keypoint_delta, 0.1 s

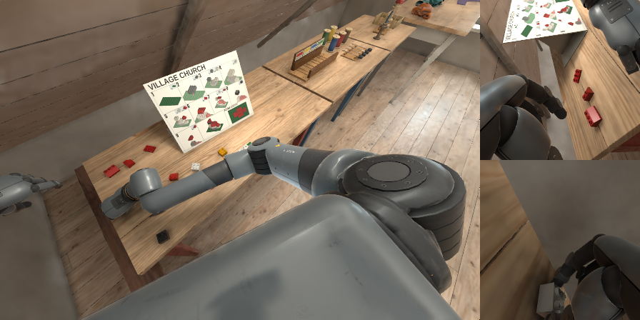R -421 579 168, -46 84 30, -71 -14 -69, 13, tips 13 24 123, 25 64 124, 6 43 70, -13 40 62. L -550 421 158, -39 85 35, -60 6 -80, 37, tips 17 -10 124, 27 -83 125, 6 -44 75, -13 -40 67. Camera 603, 0 84 54, 100 0 0

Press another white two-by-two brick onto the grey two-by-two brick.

R506479502496499495512502514t506525492i498476490m500500497r500500497 L500500500497500496503500504t500500500i500500500m500500499r500500500
